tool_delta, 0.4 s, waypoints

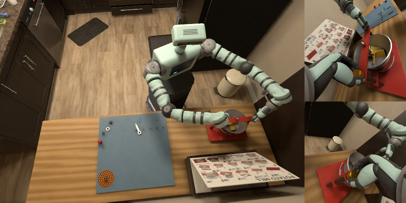R 427 995 336, 0 100 0, 87 0 49, 22, tips 13 21 104, 17 56 105, 4 56 105. L 648 994 352, -1 100 0, 68 0 74, 24, tips 15 -20 105, 18 -55 105, 4 -57 105. Base. Camera 1207, -1 90 43, 100 1 0

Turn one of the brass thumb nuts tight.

R500500500500500585481t503529489i500482494m500490496 L500499500499500518498t498498500i500501500m500500500 B500500501
